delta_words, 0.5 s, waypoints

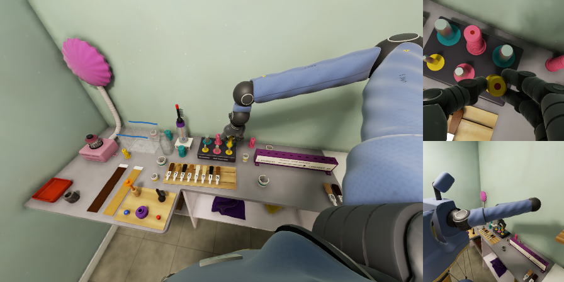R 108 574 606, -5 91 42, 98 -3 17, 17, tips 0 -19 176, 15 20 178, -15 21 178. Head -19 44. Camera 755, 0 70 71, 100 0 0

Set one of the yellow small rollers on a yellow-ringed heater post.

R left 1 down 12 tipnear 2 tipright 1 close 14t500507498i500494498m500494498
